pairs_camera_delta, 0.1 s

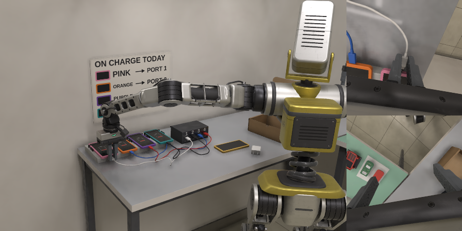R 789 -127 1539, -2 94 33, -99 -5 9, 110. L -249 171 1477, -2 94 34, -84 17 -52, 11. Base. Camera 1518, 2 -94 -33

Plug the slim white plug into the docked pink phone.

R: position x=+0 y=+0 z=+0 | L: position x=+0 y=+0 z=+4 grip=-11 | base forward=+0 left=+0 turn_left=+0.0
